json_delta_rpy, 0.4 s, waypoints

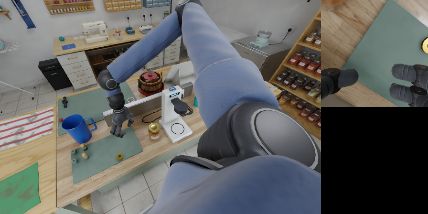R 591 -269 112, 1 -1 -100, -22 97 -1, 44, tips 0 -34 165, 15 32 159, -15 32 159. Base. Head -47 46. Camera 112 -67 807, 47 -50 -72, -73 -68 0

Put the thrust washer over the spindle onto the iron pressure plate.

{"arm": {"position": {"x": -64.6, "y": 120.0, "z": -68.7}, "rotation": {"roll": 0.1, "pitch": 0.2, "yaw": 16.5}, "grip": 0.31, "thumb": {"thumb_x": 0.0, "thumb_y": -1.5, "thumb_z": -6.3}, "index": {"index_x": 0.0, "index_y": 3.1, "index_z": 1.1}, "middle": {"middle_x": 0.0, "middle_y": 2.9, "middle_z": 1.1}}, "base": {"forward": 0.0, "left": -0.1, "turn_left": 0.0}, "head": {"pan": 0.1, "tilt": 0.0}}
